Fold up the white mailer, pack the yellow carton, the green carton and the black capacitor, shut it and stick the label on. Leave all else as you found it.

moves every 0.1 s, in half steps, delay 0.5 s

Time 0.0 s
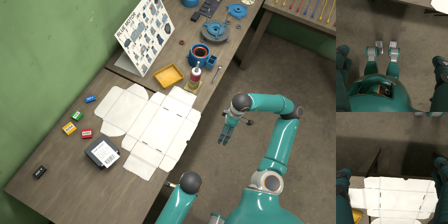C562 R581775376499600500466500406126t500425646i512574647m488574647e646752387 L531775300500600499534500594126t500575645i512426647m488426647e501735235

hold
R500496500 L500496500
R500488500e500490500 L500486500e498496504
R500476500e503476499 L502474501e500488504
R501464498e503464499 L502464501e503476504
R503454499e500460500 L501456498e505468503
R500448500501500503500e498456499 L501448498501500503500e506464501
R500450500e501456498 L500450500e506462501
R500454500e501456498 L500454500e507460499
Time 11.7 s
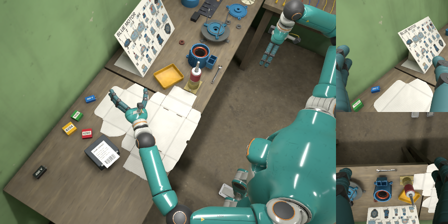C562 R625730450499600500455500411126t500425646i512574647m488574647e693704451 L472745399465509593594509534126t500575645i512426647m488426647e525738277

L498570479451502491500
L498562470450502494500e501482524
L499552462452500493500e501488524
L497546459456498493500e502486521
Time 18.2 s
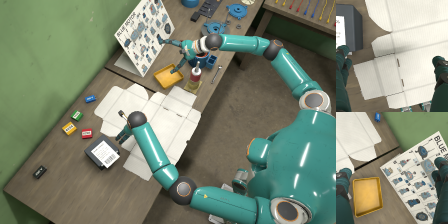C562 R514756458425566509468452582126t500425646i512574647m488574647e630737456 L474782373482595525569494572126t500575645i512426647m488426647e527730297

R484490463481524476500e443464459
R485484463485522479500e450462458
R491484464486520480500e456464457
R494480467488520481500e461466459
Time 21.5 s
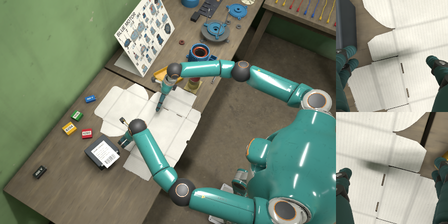C562 R506806432475597498520507598126t500425646i512574647m488574647e595742430 L474799373482595525569494572107t500563646i512439647m488439647e528739298

Lt500497500
Lt500496501i500505501m500505501
Rt500502500i500499500m500499500 Lt500500501i500501500m500501500
R501504502t500506503i500495502m500495502 L499504498t500499500
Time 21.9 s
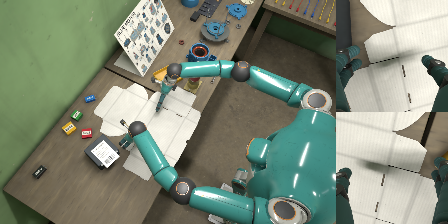C562 R507806432476597498520507598126t500425646i512574647m488574647e595742430 L474806373483595525569493572096t500558646i512444646m488444646e528742299

R501508506t500503500i500497500m500497500 L498508496
R502510508t500505502i500496502m500496502 L500510496i500499500m500499500
R502510508t500514503i500490503m500490503 L500510496
R502508508t500502499i500498499m500498499 L499510494t500501500
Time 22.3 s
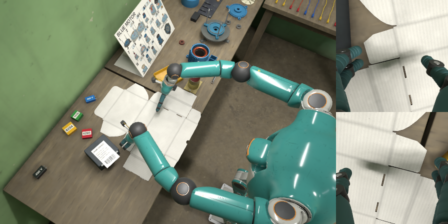C562 R507806432476597498520507598126t500425646i512574647m488574647e595742430 L474806373483595525569493572091t500555646i512447647m488447647e529742299

R503508505i500500498m500500498 L497510495
R503508505t500496496i500503497m500503497 L498510496
R502510508t500500498i500499498m500499498 L501510497
R502510508t500503499i500497499m500497499 L500510496
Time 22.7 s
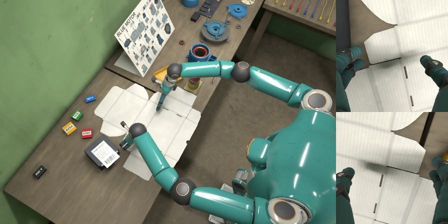C562 R507807433476597498520507598122t500430647i512570648m488570648e595743430 L474808372483595525569493572091t500555646i512446647m488446647e529743298

R502510508t500505500i500495500m500495500 L499510494
R502508508i500495500m500495500 L500510496
R502508508t500503500i500494500m500494500 L500510496
R502510508t500502500i500495500m500495500 L498510496
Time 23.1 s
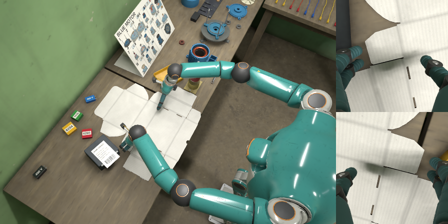C562 R508809435476597498520507598117t500433646i512567647m488567647e596744430 L474810371483595525569493572092t500555646i512446647m488446647e529744298

R503512505t500502500i500494500m500494500 L498510496
R502512504t500502500 L501512497
R500514504t500503500 L501514497
R502520504t500503500 L499520498
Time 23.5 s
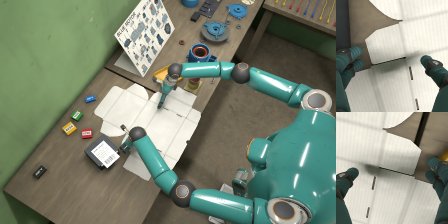C562 R508811437476597498520507598107t500438645i512561646m488561646e596745430 L474812370483595525569493572092t500555646i512446647m488446647e529745297

R501524502t500504500 L500522500
R501518502t500505501i500495501m500495501 L500516500
R501512502498500501500t500511501i500491501m500491501
Rt500501500i500501500m500500501
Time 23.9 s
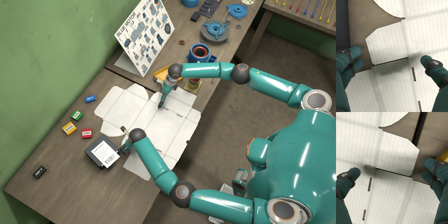C562 R508814438476597498520507598098t500440646i512555646m488555646e596746429 L473815369483595525569493572092t500555646i512446647m488446647e529747297

hold
R500510496t500495499m500502501 L503508501
R508506489m500502501 L513504498
R518502482i500501500 L522502495
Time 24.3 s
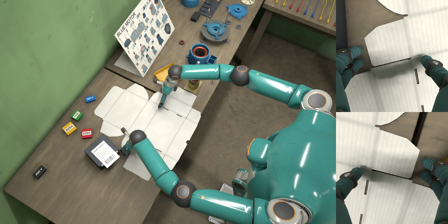C562 R508816438476597499520506598091t500445646i512552647m488554646e595747428 L473817369482595525569494572093t500555646i512446647m488445646e530748298

R527502473496504500500 L532502488501498497500
R534502465494508501500 L540500477503494496500m500503501e489496447
R548502458495512503500m500496501 L548500462502488495500m500504501
R561502451495516503500e555500551 L557500453503484492500
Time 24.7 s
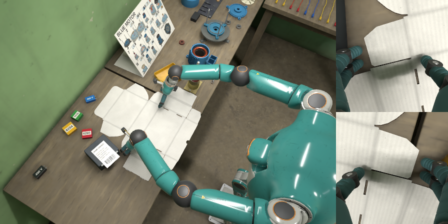C562 R508816438475597499520506598092t500445646i512554647m488555646e596747429 L474817369482595524569495572093t500555646i512446647m488444646e529748296

R568502452494518501500m500494501 L562500455502484490500
R568502457492518502500m500493501 L564500458502484490500m500503501
R557502467494516501500 L555502467501486493500m500503501
R544504476496512500500m500494501 L542502476502488495500
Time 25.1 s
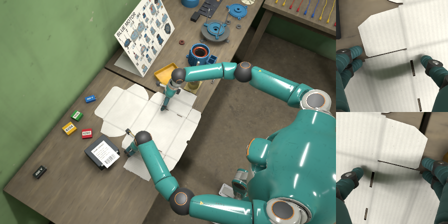C562 R514816432475597499523507597094t500445645i512554647m488558646e604749438 L481817366482595524567494574093t500555646i512446647m488444646e527747285

R524504486496508500500m500495501 L523502488m500503500
R511504495
hold
hold
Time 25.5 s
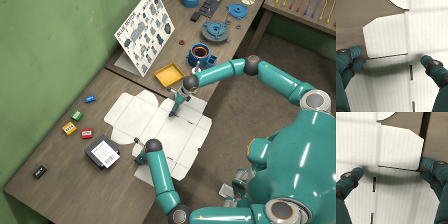C562 R527815423472596500534510593093t500445645i512554647m488556647e615749446 L494817357484596523557490581093t500555646i512446647m488445647e527748272

R502488499t500499500i500501500m500499500 L497486499
R498474501t500496500i500504500m500502500 L499468498502504499500
R485466497498502496500m500505500 L527456491510526511500m500500499e498472456
R474474484499502489500m500506500 L563460484517548520500m500498500
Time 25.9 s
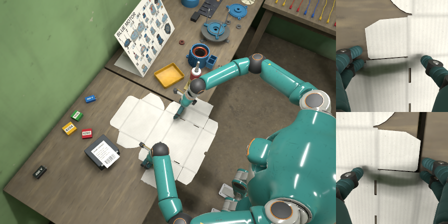C562 R531815421472596500538511592092t500445645i512554647m488553647e617749447 L498816354484596523554489583092t500556646i512446647m488446647e527748270

R465486475500502487500t500496500i500504500m500507500 L589476477519558529500
R461492473500502487500t500497500i500503500m500504499 L599488479519560533500
R461500473500504487500t500494500i500505500m500506499 L607500481518558536500
R460504473501504488500t500497500i500503500m500503500 L612502481519556537500
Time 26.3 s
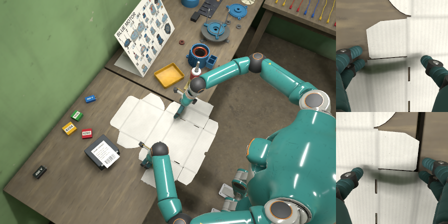C562 R531812422472596500539511591095t500443645i512556647m488553647e615747447 L498812354484596525557488581092t500556646i512446647m488448647e526744266

R460508473503502487500t500494500i500506500m500506500 L615508480518556540500
R461508473503502487500t500498500i500503500m500502500 L615514480518554545500e536538448
R462512474501504488500t500494500i500506500m500506500 L610528482517548547500e543558456
R466518477501504488500t500498500i500502500m500503500 L597540487517544547500e551574463
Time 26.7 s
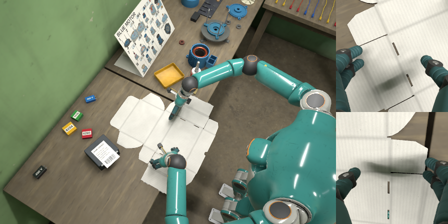C562 R523809416482598499541508591104t500439646i512560647m488560647e603745438 L517807350479586546587496548093t500556646i512446647m488446647e530744248

R469524480501502488500t500494500i500506500m500506500 L562548493513530534500e541564475
R474528484502502490500t500499500i500501500m500501500 L522548500507514519500e527546491
R485532492502502495500t500495500i500505500m500505500 L496540506502506508500e514526502
R495536498 L485526510
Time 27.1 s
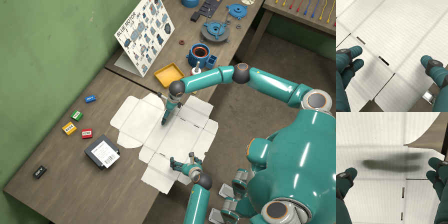C562 R515810410491600501544503590115t500433645i512566647m488565647e592745423 L542809346476572566597522511093t500556646i512446647m488446647e538753236

R501532502501502502500 L470510515
R503528501 L460500523
R504530503501500502500t500499500 L459470525498504496500
L464434523495508491500e450418521
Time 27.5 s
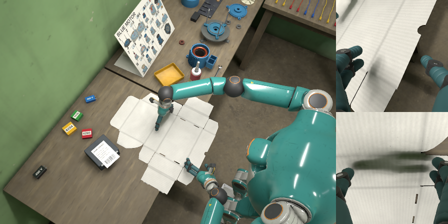C562 R509815406500600501546499589125t500429645i512570647m488570647e583745405 L553818345475561575591542496093t500556646i512446647m488446647e545764233

L465406520494510488500t500498500e446386521
Rt500499500 L468392521494512488500e455372521
L461386524493510490500
Rt500499500 L450384530495508494500t500497500
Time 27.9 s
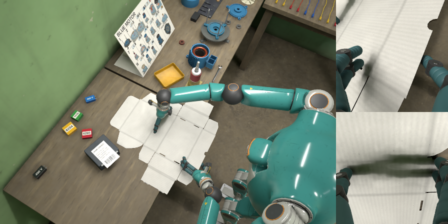C562 R509818406498600502546499589126t500426646i512574647m488574646e583746403 L547820349476561575591542495093t500556646i512446647m488446647e541760236

L436396537496508493500
Rm500499501 L422408542496506493500
L414420548496504493500
L411434550497506495500
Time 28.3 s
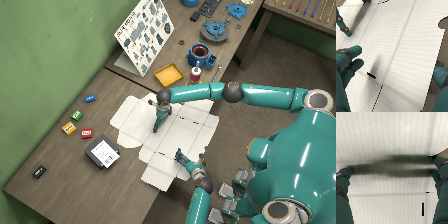C562 R509818406498600502546499589126t500425646i512574647m488574646e583746405 L541800353486566574593535486094t500557645i512446647m488446647e532735241

L409446551497506495500
Rm500498501 L414458551497504495500
Rt500499500 L447476532500504496500
Rt500498499 L488496506t500498501
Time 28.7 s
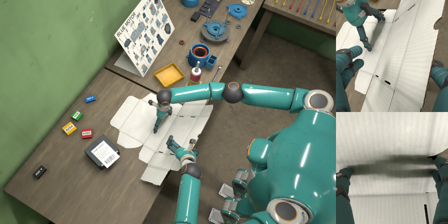C562 R509818406498600502546499589126t500425646i512574647m488575646e583746405 L527779361493568573594530481092t500555645i512446647m488446647e529715249

L530520480502496504500
L567540459501492506500
L586552452503494505500
L581558457503494505500e511528452
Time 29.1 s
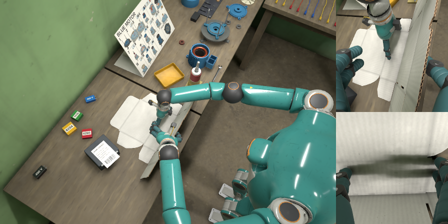C562 R509818406498600502546499589126t500425646i512574647m488575647e583746405 L509768371498570572594526477093t500556645i512446647m488446647e527715258

L571564459503494505500t500499500e509560455
R504520503499500503500t500499500m500497501 L566574462504492507500
R507510501502498508500t500500501i500501499 L562588464505492509500t500500499
R515498499506498512500t500501500 L547574474506492508500t500501500
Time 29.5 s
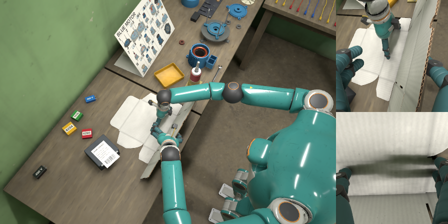C562 R509818406498600502546499589126t500424645i512574647m488575647e583746405 L519774365495569572594529480092t500555646i512446647m488446647e529713250

R527484495506496517500t500501500e542494587 L527544486
R535474494507496519500e544484583 L512524494t500501500
R535470494509496518500i500500501m500501500e540484570 L509522495501500502500
R536478491508496516500m500502499e535490556 L508528494
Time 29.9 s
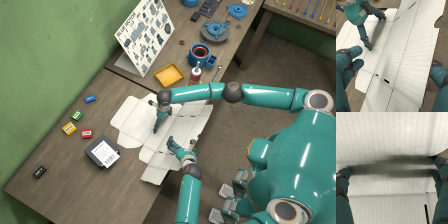C562 R509818406497600503546499589126t500424645i512574647m488575647e585747410 L535789356488567573593533485091t500554646i512446647m488446647e531730242

R536476491509494518500 L508526494500498500500
R550482488514494524500i500499500 L507528496
R573502481519492529500e555516551 L509536495
R575514480518492531500e557542541 L509538495
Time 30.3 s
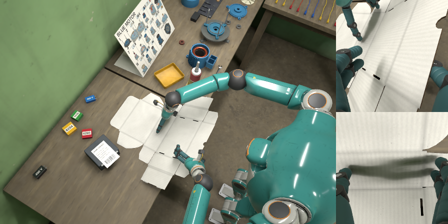C562 R514813405484598509544499590126t500425645i512575646m488572647e594744427 L540798353484565575592537488092t500555646i512446647m488446647e533739239

R546528485510496520500e542558517 L509542495
R516546492504498507500e523564497 L509548495
R501552497e516560487 L507548496
R500552500e515556486 L505538497
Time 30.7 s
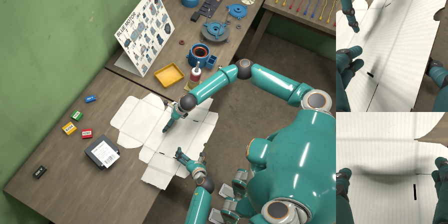C562 R523808403467593518540496592126t500425645i512574647m488574647e603744438 L542804352483564575592537489092t500555646i512446647m488446647e534745239

R502542499e512542487 L499498503496500502500
R503540501t500502501e507534487 L488462508493500504500
R503538501t500502501 L474444515491500505500
Rt500502501m500497502 L466446522490500503500
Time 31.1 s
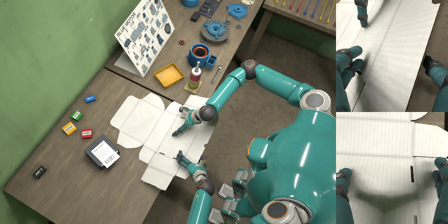C562 R531815400455586523538495592126t500424645i512574646m488574646e610756439 L544812351483564575592537489092t500555646i512446647m488446647e537752239

R504536503m500496502 L455454527492500502500t500497500e472442534
Rt500502501 L448464531492500502500
Rm500494502 L441478534493500504500t500494501
Rt500503501 L441492534493500504500
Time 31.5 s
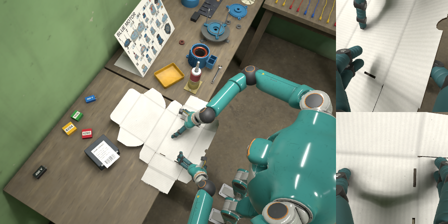C562 R531817400453585522537496593126t500424645i512574646m488576645e612761438 L543810351481566573591539488094t500557645i512446647m488446647e534748241

Rm500494503 L443506533493498504500t500491501
Rm500493503 L451512527495498503500t500490501
Rt500504502 L468510516t500489501
Rm500492503 L485498505t500490501
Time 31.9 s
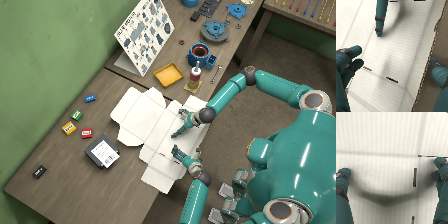C562 R531817400453586522537496593126t500424645i512574646m488577645e612762438 L535802356480570568590540485097t500560645i512446647m488446647e529738248

Rm500491503 L496466497499500503500e498468496
Rm500491504 L499438489499496498500
Rt500505502 L486436478503486485500
Rm500490504 L468452467507474470500
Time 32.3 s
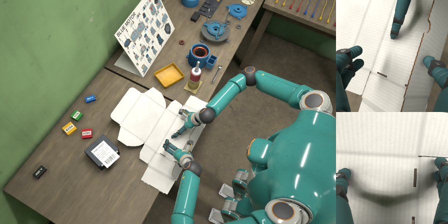C562 R531817400453586522537496593126t500424645i512574646m488577645e612762438 L525804362479573565590541483095t500558645i512446647m488446647e527737254

L443474464510460454500t500504500
Rm500489504 L426494464512452444500t500506500
L414514472512450440500
Rt500506502m500488504 L410526481510450441500
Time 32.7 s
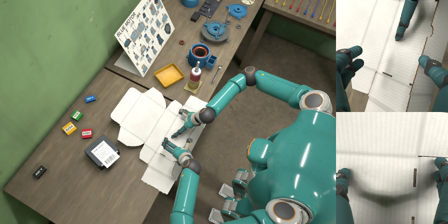C562 R531817400453586522538496593126t500424645i512574646m488576646e612762438 L525795361479573565591540485087t500550646i512446647m488446647e528728251

L410542494508448440500
Rt500506503m500487504 L413554506508448440500
Rt500507503m500487505 L417566518506448441500
Rm500486505 L425564520504452446500
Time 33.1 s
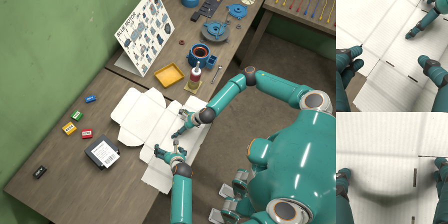C562 R531817400453586523538496593126t500424645i512574646m488576646e612762438 L513791352485574565598506517090t500553646i512446647m488446647e530725244

L454540515502470468500
Rt500508503m500485505 L482516505
hold
L498502501
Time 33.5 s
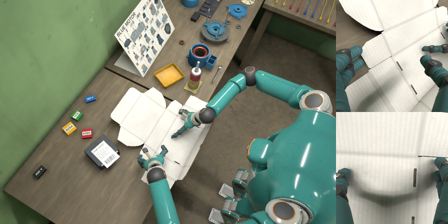C562 R531817400453586523538496593126t500423645i512574646m488576646e612761438 L495800352493575565578463551092t500555646i512446647m488446647e528735251

Rm500484505 L497504504499500498500e496492506
L496514513494500488500
R503534501504500494500t500509503m500483505e500524487 L499522525488500481500
Re503530483 L508516534493500486500
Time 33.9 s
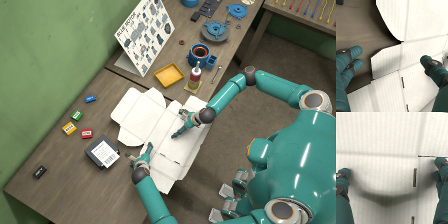C562 R531817400453586523538496593126t500424645i512574646m488576646e612761438 L487807354497576565559448563092t500555646i512446647m488446647e527740256

R503534501504500494500m500483506 L515500535496500497500
Rt500510504m500482506 L524476526497500504500
L533458521497498508500
Rt500511504m500481506 L539452523499498507500
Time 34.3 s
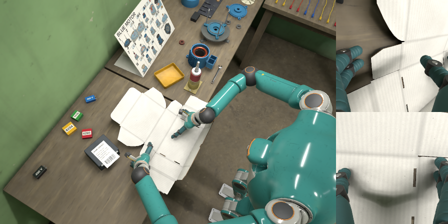C562 R531817400454586523538496593126t500423645i512574646m488576646e612763438 L487809355501578563556447564092t500555646i512446647m488446647e526740262

L544458529501500506500m500502500
L550472533503500505500
Rm500480506 L557486536503500505500m500503500
Rt500512504 L557506541503500505500
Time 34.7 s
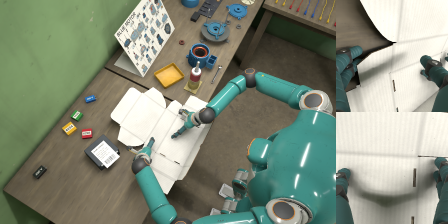C562 R531817400454586523538496593126t500423645i512574646m488576646e613764437 L492807361502580560555449566093t500555646i512446647m488444647e525735264

Rm500479506 L550520546505500506500e495494534
L537538546504500504500
Rm500478506 L520546544503500505500
Rt500513504 L508542534503500505500
